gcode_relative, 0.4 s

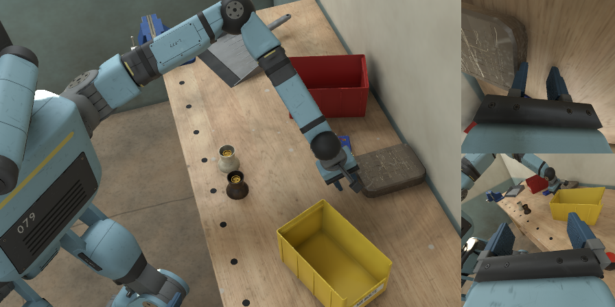R 602 -64 1144, -12 99 -7, 99 11 -10, 94. L 646 534 909, 24 25 -94, -65 -67 -34, 35. Camera 1020 -435 2202, -41 53 -75, 85 51 -10

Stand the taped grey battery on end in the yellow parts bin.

T1 G91 G1 X0.0 Y-0.1 Z0.0
T2 G91 G1 X1.5 Y7.6 Z0.7 A-0.1 B0.1 C-1.4 S35.0
